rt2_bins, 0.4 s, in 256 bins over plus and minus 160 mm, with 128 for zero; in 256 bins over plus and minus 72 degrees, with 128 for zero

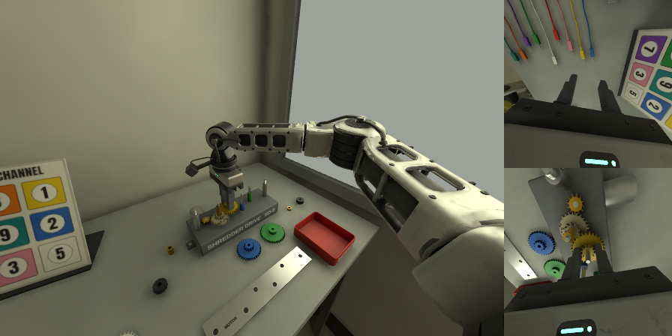R 518 -151 81, 0 0 -100, 98 20 0, 26. L 382 366 182, 0 1 -100, 98 -21 0, 40. Base. Camera 122 -40 414, 79 -39 -47, -44 -90 0

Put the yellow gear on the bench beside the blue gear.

0 128 128 145 128 128 128 255 128 128 128 128 128 128 161 128 128 128
